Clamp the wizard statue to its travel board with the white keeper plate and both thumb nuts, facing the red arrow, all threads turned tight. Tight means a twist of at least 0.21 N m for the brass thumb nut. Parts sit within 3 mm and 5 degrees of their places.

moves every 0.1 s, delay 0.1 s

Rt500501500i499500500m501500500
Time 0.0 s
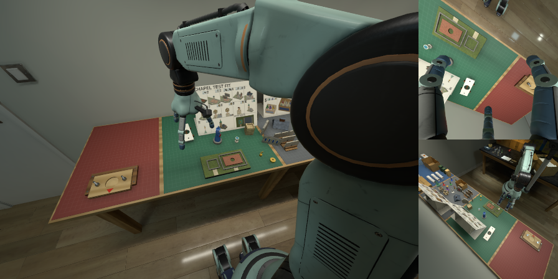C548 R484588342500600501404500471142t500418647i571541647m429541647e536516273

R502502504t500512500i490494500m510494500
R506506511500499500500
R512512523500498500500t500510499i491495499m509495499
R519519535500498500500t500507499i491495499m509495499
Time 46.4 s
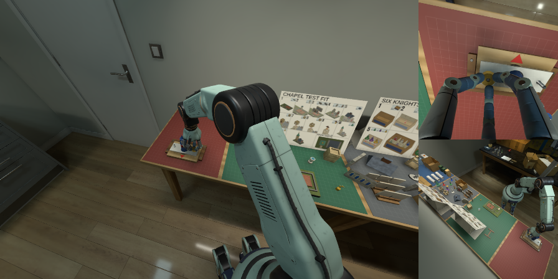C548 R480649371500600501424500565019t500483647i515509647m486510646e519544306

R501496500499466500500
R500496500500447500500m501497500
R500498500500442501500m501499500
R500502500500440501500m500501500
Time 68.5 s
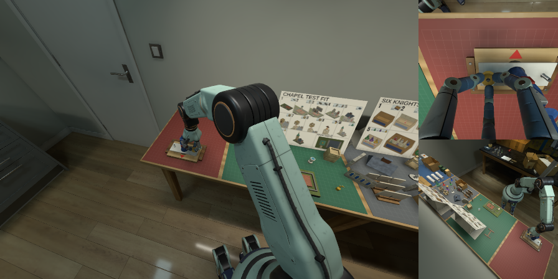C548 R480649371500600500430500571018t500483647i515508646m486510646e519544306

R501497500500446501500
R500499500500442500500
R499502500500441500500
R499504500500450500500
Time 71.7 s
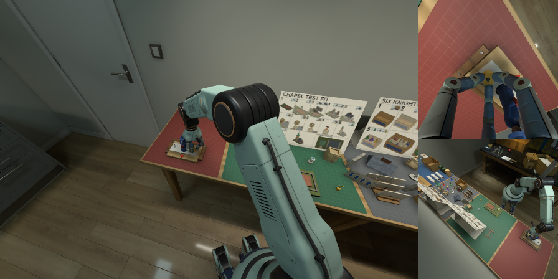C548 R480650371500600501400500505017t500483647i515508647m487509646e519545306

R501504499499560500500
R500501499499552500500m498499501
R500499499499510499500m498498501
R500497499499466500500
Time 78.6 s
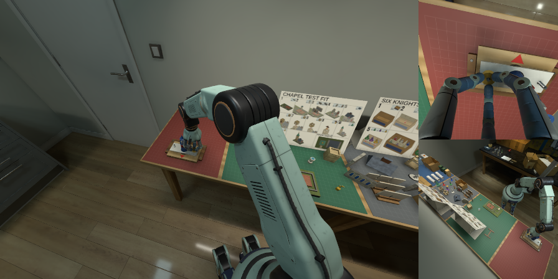C548 R480650371500600501423500564017t500483647i515508647m488509646e519544306

R500497499499466500500
R500498500500446500500i500499500m497500502
R500500500500442500500m499500500
R500502500500441500500m500499499
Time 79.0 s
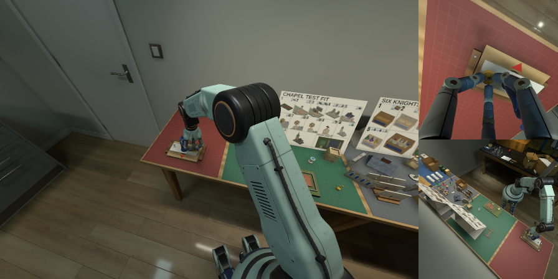C548 R480649371500600500403500522018t500483647i514509647m485509648e519544306

R500504500499449500500
R500505500500491500500
R500506500500535500500
R500506500500555500500i500501500
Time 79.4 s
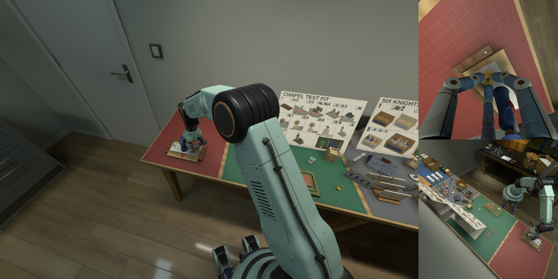C548 R480650371500600500401500484017t500483647i515507646m486509647e519545306

R501505500500559499500
R501504500500561499500i500502501
R501501500499553500500i499503501
R501499500499511500500
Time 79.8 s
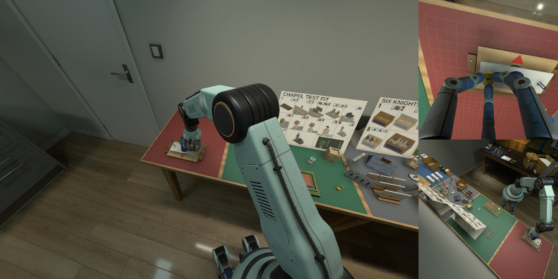C548 R480650371500600500423500564018t500483647i515507646m486509646e519545306

R500497500500467500500
R500497500500446500500m500499500
R500498500500441500500i500499500
R500501500500441500500
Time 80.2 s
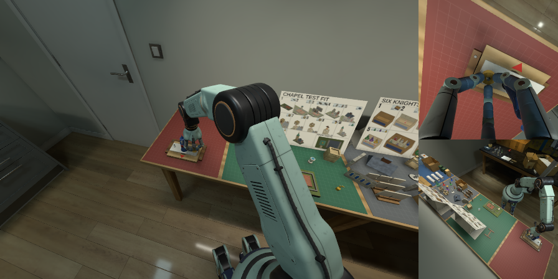C548 R480649371500600500402500521018t500483647i514510647m485508647e519544306

R500504500500451500500
R500506500500490500500
R500506500500535500500
R500506499500555500500
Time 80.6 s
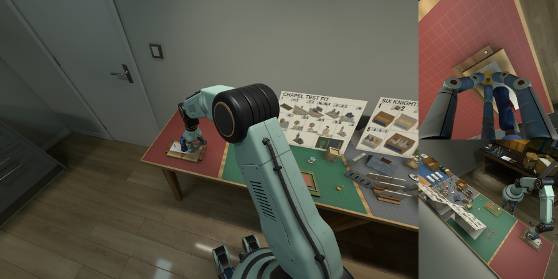C548 R480650371500600500401500483017t500483647i515508647m486508646e519545306

R500505500500560499500i499501500
R500503500499561499500
R501501500499552500500m499500501
R501499500500510500500i499502500
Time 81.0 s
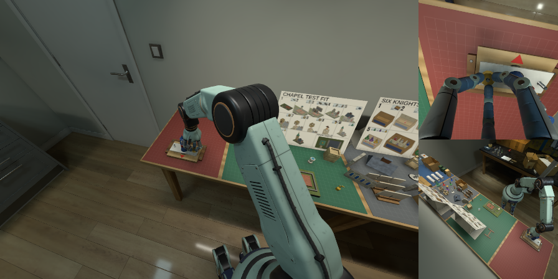C548 R480650371500600500424500565017t500483647i515507647m486509646e519545306

R501497500500466500500
R500497500500446500500
R500498500500441500500
R500501500500441500500i500499500
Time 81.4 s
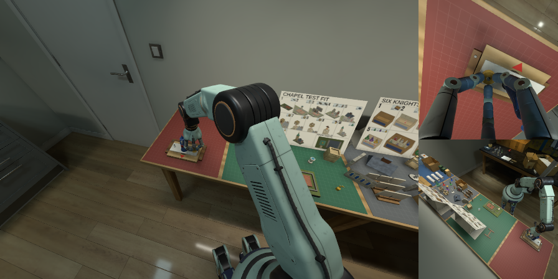C548 R480649371500600500402500522018t500483647i514509647m485508647e519544306

R500504500500450500500
R500506500500490500500
R500506500500534500500
R500506500500555500500
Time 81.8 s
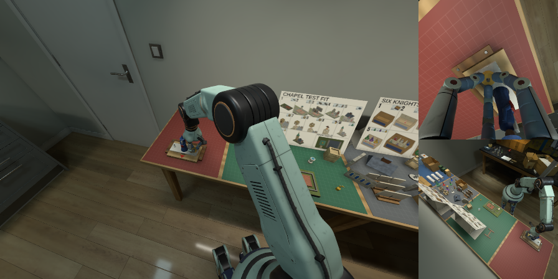C548 R480650371500600500401500484018t500483647i515507647m486509647e519545306

R500505500499560500500i499502500m500499500
R500503500499561499500i499504501
R501501500500553499500i499505501m498497500
R501498499500511500500i499504501m498496500
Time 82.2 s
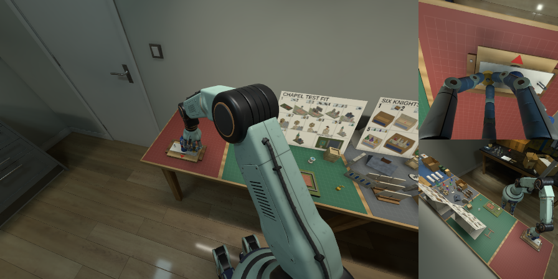C548 R480650371500600500423500564017t500483647i515508647m488511646e519545306

R501496499500467500500m498496500
R500497500500446500500i499500500m499499500
R499499500499447500500i500498500
R500500500499465500500m501501500
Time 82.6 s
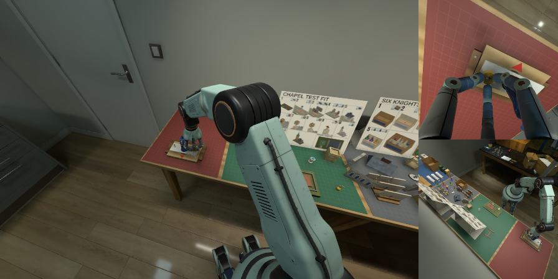C548 R480649371500600500402500522018t500483647i514510647m485507647e519544306

R500500500500489500500
hold
R500500500500500500500
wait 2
R500499500500494500500t500495500i505503500m495503500
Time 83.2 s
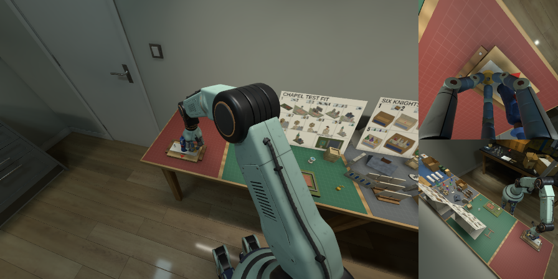C548 R480649371500600500400500502017t500483647i514508647m486508647e519544306

R500499500500488500500t500491500i508505500m492505500
R500499500500486500500
R500500500500487500500
R500501500500490500500
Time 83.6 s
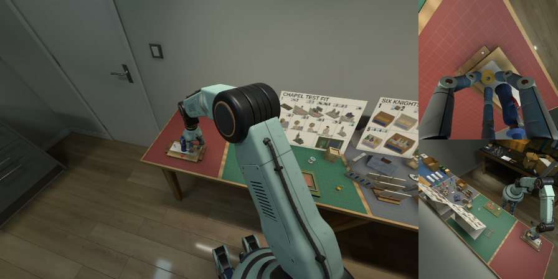C548 R480649371500600500401500488032t500476647i520512647m479512647e519544306

R500502500500493500500
R500504500500496500500
R500506500
R500508500
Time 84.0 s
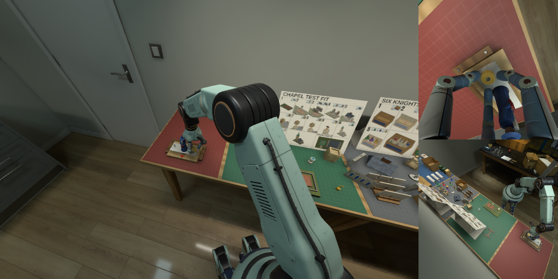C548 R480649371500600500403500476035t500474647i522513647m478513647e519544306

R500508500
R500505500
hold
hold
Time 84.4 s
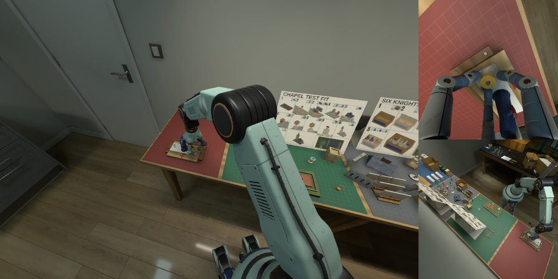C548 R480652371500600500403500476036t500474647i522513647m478513647e519546307

Rt500505500i495496499m504497500
hold
Rt500505500i495497500m504498500
Rt500505500i496498500m505498500
Rt500501500i499500500m501500500
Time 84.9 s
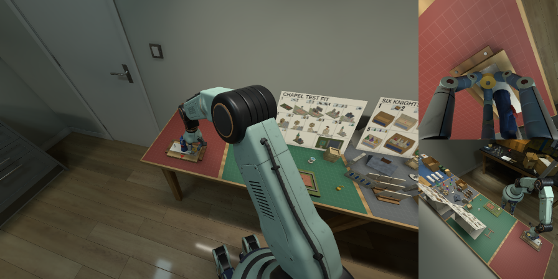C548 R480652371500600500403500477027t500479647i518510647m480511647e518546307

Rt500509496i489494494m512493494
Rt500518490i478487486m522487486
Rt500524487i472484480m529483480
hold
Rt500516492i479487487m521489488
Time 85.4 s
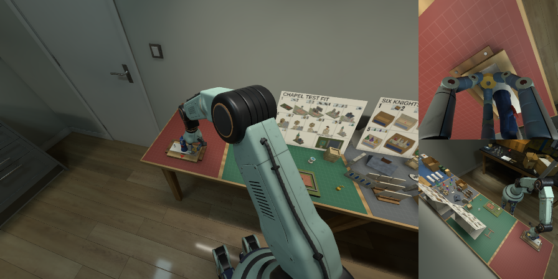C548 R480653371500600500403500476022t500481646i516510646m483509646e518546307

Rt500515492i480488488m520490489
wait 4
R501499500
hold
hold
hold
R500500499500501500500
R500502499500502500500
R500502500500505500500
R500501500500508500500t500516492i479487487m522490488
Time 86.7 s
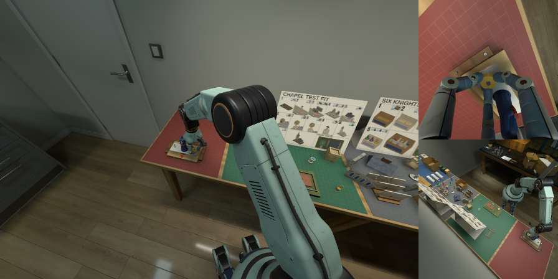C548 R480653371500600500402500478022t500481646i516509646m483510646e519546307

R500501500500512500500t500519491i476486485m524488486
R500502499500515500500t500521489i473485482m526486483
R500501499500516500500t500522488i471485480m526484482
R500501499500516500500
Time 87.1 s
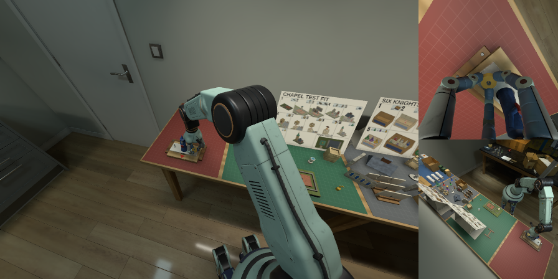C548 R480653371500600500400500495022t500481646i518508646m485511646e519546307

R500501499500516500500i471487481m524483483
R500501500500515500500
R500501500500513500500i469489481m523480483
R500501500500510500500t500516492i475494487m516482488
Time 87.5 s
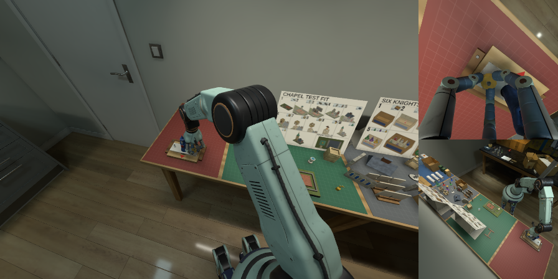C548 R480653371500600500402500518022t500482646i518505645m486513645e519546307

R500501500500505500500t500516492i474495487m516480488
Rt500519490i471495484m519478485
Rt501521489i469494482m521476482
Rt501521489i468494482
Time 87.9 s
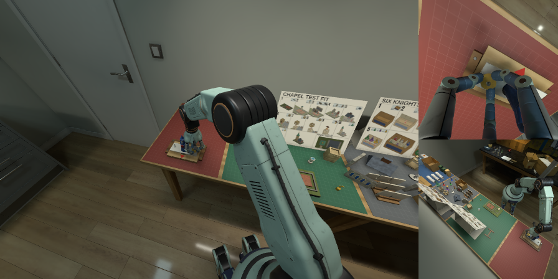C548 R480653371500600500404500527022t500482645i518505645m486514646e519546307

R500501501500501500500t501521489m521475482
R500501501500504500500t501521489i468495482
R500501501500508500500
R500501501500512500500t501521489i468496482m520474482
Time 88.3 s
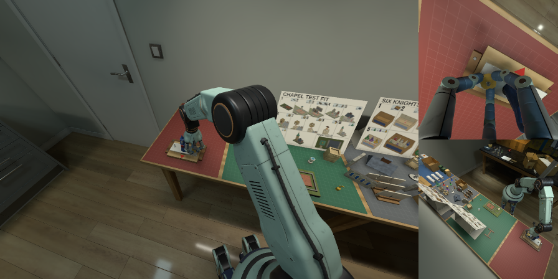C548 R480653371500600500404500529021t500482646i517505645m485513646e519546307

R500501501500515500500
R500501501500516500500t501521489i467497482m520473482
R501501501500516500500
R501501501500516500500
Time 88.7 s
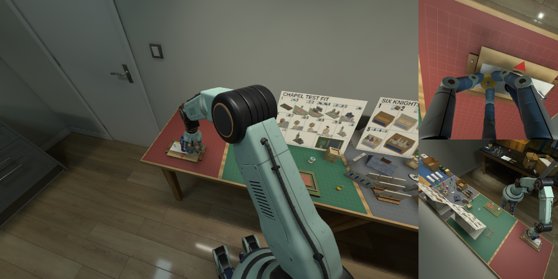C548 R480653371500600500412500548021t500482646i517505645m485513646e519546307

R501501501500515499500t501521489i467498481m519472481
R500501501500513499500
R500501501500511500500t501521489i466500481m519471481
hold
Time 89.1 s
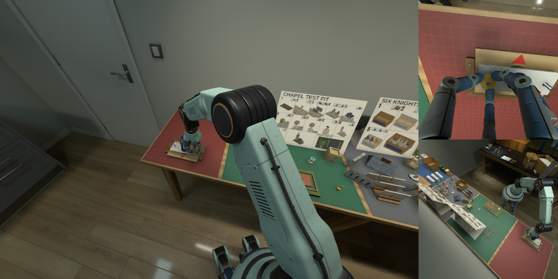C548 R480653371500600500424500565021t500482645i517505645m485512646e518546307

R501500501500503500500t501521489i466501482
Rt501521489m519471481
Rt501520489i466502482
Rt501516492i473499486m519478485
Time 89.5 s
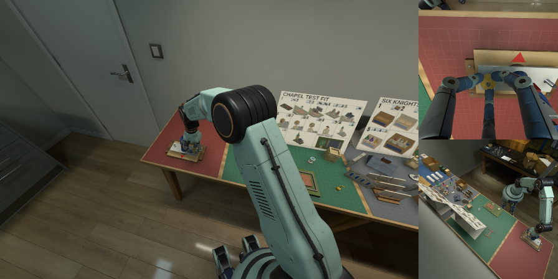C548 R480653371500600500427500569021t500482645i517505645m484512646e519546307

R501499502t500505498i491499497m506493497
R501498502t500499500i501500500m500501500
R501498501t500497500i502502500m498502500
R501498501500500500500t500496500i503503500m496502500
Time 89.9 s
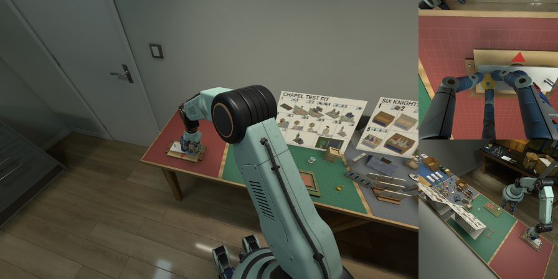C548 R480653371500600500427500569024t500481646i518504645m483513646e519546307

R500499500500497500500
R500500500500492500500t500498500m498500500
R500500500500484500500i501502500
R500500500500477500500t500498500i501503500m499499500
